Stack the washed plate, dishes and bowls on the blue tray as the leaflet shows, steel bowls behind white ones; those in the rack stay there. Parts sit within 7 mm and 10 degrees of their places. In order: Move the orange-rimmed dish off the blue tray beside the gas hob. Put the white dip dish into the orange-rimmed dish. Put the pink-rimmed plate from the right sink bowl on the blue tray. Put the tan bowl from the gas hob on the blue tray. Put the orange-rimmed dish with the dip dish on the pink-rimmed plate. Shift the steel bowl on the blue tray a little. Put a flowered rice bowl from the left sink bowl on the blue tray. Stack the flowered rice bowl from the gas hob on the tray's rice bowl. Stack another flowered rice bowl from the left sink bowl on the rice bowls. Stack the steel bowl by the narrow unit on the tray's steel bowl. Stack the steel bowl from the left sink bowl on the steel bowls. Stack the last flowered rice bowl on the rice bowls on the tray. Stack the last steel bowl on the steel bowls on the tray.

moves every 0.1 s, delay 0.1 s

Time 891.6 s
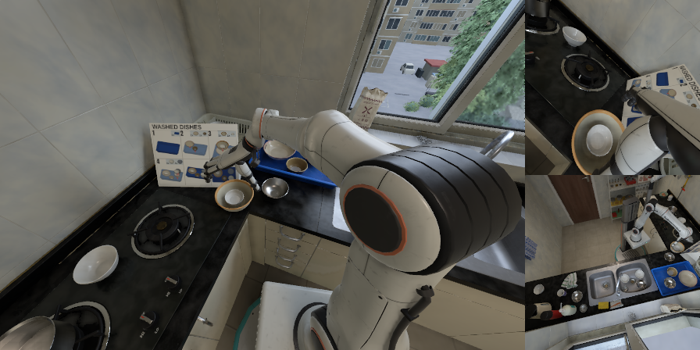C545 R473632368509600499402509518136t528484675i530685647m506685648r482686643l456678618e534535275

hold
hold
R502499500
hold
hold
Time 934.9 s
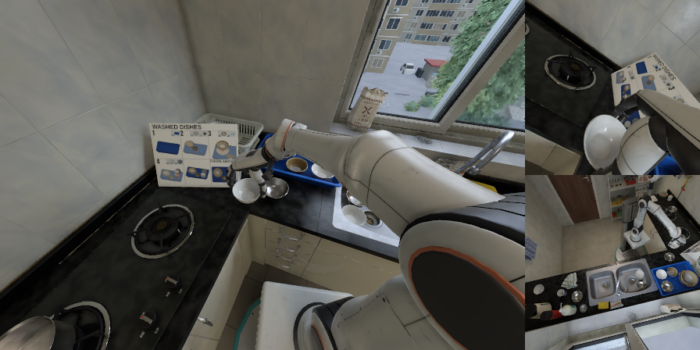C545 R486630363499600499411499545109t521502677i533633678m509631678r486560580l469559572e540532258

R549499526501509499500t499514501i500493501r499501499
R549499526501509498500
R549500525500509498500
R549500525500510498500
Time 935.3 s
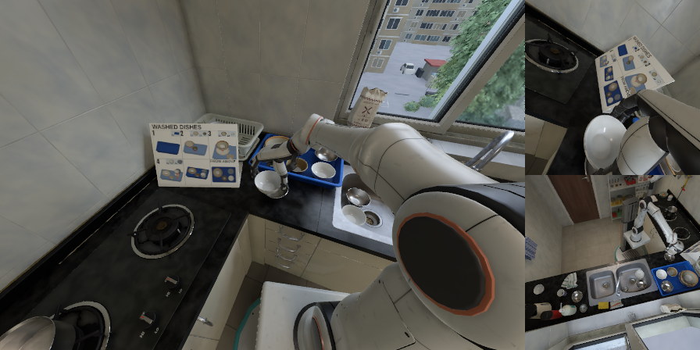C545 R507630374499600500418499557109t520502677i534632679m509631678r485561579l469559572e541532262

R550500525500510499500
R548499525501509499500
R548499525501509498500
R549499525500509498500
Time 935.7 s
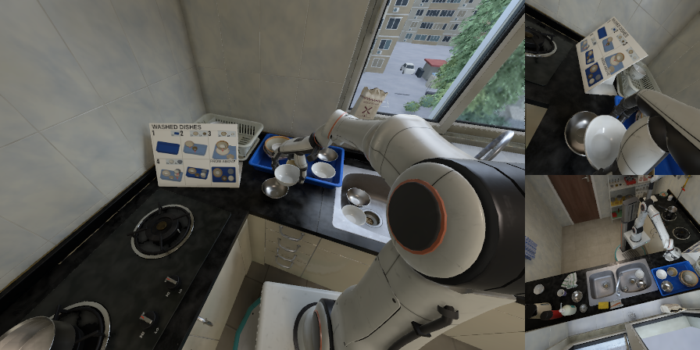C545 R528630385499600500427499568109t520502677i534632679m509631678r485561579l469559572e543533269

R549500525500509499500
R549500526501510499500
R549499526501510499500
R549499525501509499500
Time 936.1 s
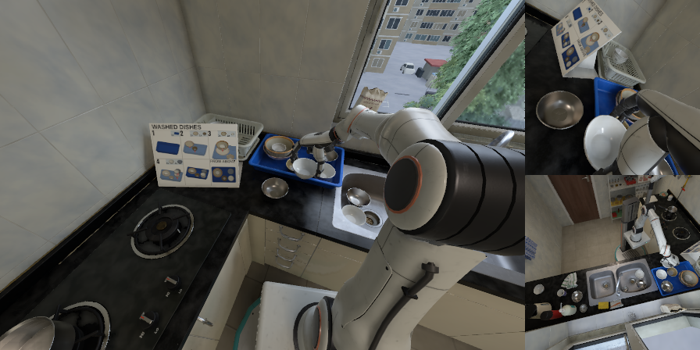C545 R549630396499600499437500578109t520502677i534632679m509631678r485561579l469559572e547536279

R547500524501509499500t502514501
R545499523501509499500
R537499519501507499500
R526499513501505498500
